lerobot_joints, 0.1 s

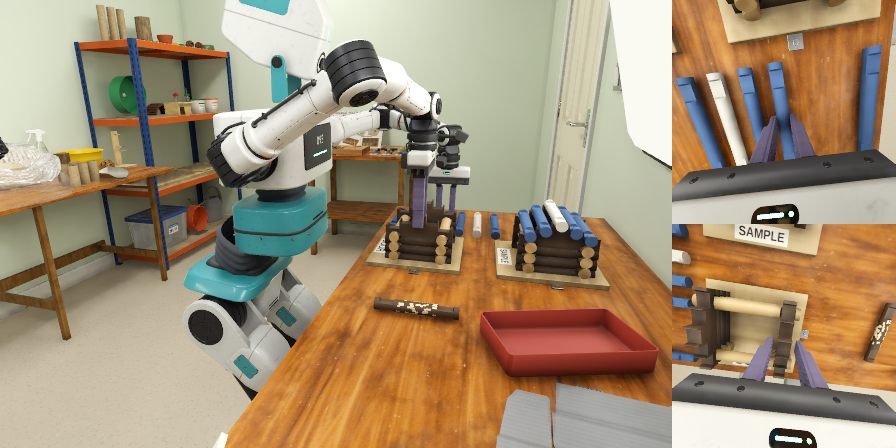R joints 121 15 -109 100 -61 77 -102, 397 -22 112, 0 0 -100, -3 -100 0, 40. L joints 107 60 -112 106 97 -81 -48, 443 308 18, 0 0 -100, -100 3 0, 23. Torso joints 214. Base. Camera 489 -1011 404, -28 92 -29, 96 28 -2
{"right_j1.pos": 121.3, "right_j2.pos": 15.2, "right_j3.pos": -108.7, "right_j4.pos": 100.3, "right_j5.pos": -61.1, "right_j6.pos": 76.6, "right_j7.pos": -101.6, "right_grip.pos": 31, "left_j1.pos": 107.3, "left_j2.pos": 59.8, "left_j3.pos": -112.3, "left_j4.pos": 105.8, "left_j5.pos": 96.5, "left_j6.pos": -80.8, "left_j7.pos": -48.1, "left_grip.pos": 18, "t1.pos": 214.5, "forward.pos": 0.0, "left.pos": 0.0, "turn_left.pos": 0.0}

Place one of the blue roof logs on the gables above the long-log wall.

{"right_j1.pos": 121.6, "right_j2.pos": 15.2, "right_j3.pos": -108.4, "right_j4.pos": 100.2, "right_j5.pos": -60.8, "right_j6.pos": 77.0, "right_j7.pos": -101.7, "right_grip.pos": 31, "left_j1.pos": 107.5, "left_j2.pos": 59.9, "left_j3.pos": -112.1, "left_j4.pos": 105.8, "left_j5.pos": 96.7, "left_j6.pos": -81.1, "left_j7.pos": -48.2, "left_grip.pos": 13, "t1.pos": 214.5, "forward.pos": 0.0, "left.pos": 0.0, "turn_left.pos": 0.0}
